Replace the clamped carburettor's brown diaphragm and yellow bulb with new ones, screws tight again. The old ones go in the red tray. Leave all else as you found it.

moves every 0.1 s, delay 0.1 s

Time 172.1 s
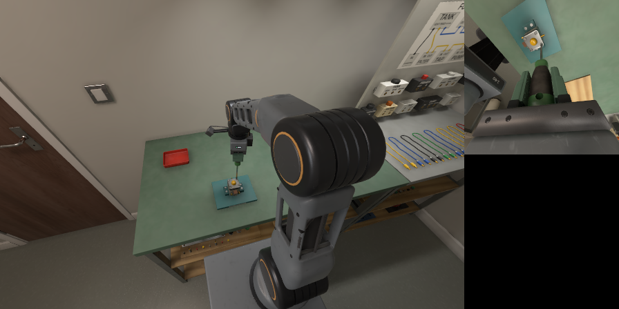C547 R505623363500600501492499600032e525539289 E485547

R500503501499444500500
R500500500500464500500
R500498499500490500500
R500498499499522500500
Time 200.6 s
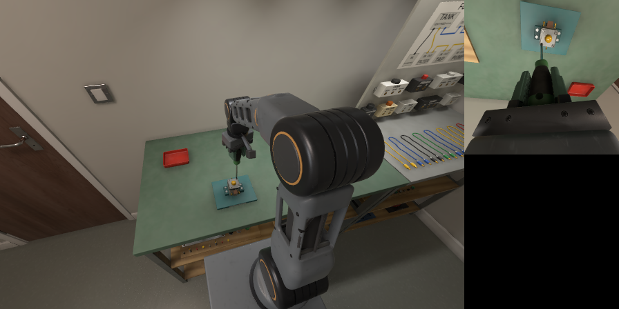C547 R504622364500600500415500447032e525539289 E485547

hold
R500504500499475500500
R499504499499450500500
R499503499500441500500
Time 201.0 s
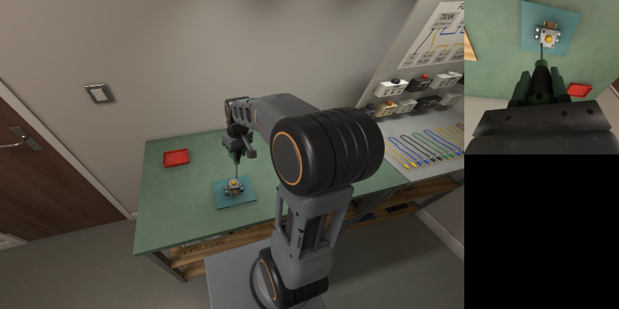C547 R504622364500600500423500437032e525539289 E485547

R500503498500440500500
R500503499499440500500
R500503499499440500500
R501503499499440500500
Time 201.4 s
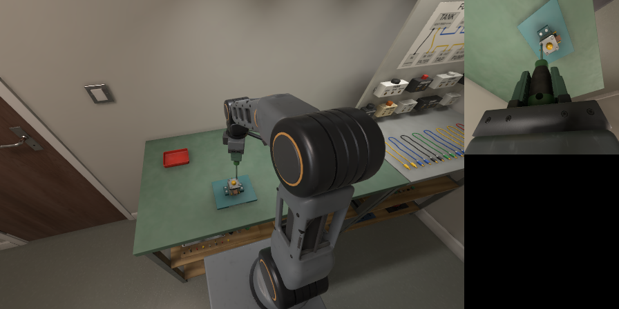C547 R504622363500600501499501400032e525539289 E485547

R501503499500440500500
R501503499499440500500
R501503499499440500500
R501503499500440500500
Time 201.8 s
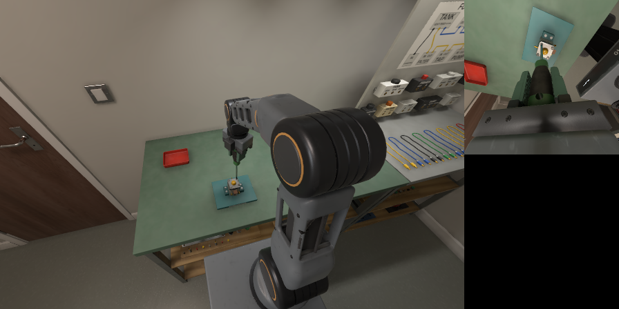C547 R504622363500600500576501436032e525539288 E485547

R501503499500440500500
R501503500499440500500
R501503501499440500500
R501503501500440500500
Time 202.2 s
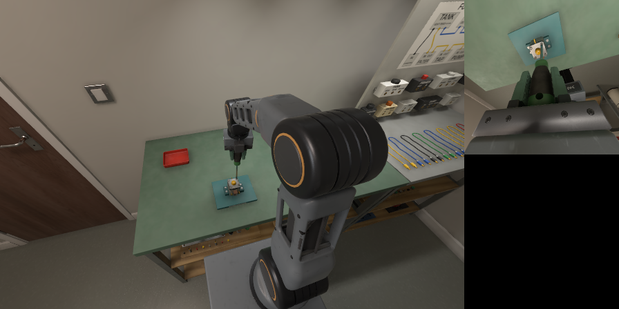C547 R504622363500600500598500518032e525539288 E485547

R501503500500440500500
R500503501500440500500
R500503501500440500500
R500503501500440500500
